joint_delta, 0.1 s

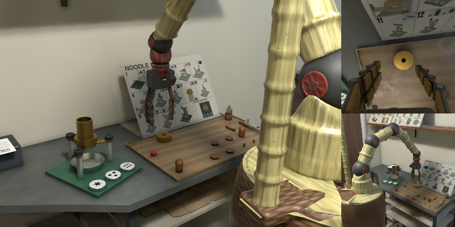R joints -9 31 29 77 0 43 1, 670 102 905, 0 0 -100, 14 -99 0, 76. Torso joints 264. Base. Camera -429 566 1372, 85 -39 -35, -41 -91 1

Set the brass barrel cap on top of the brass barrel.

R511510504496498486446500 B500500500
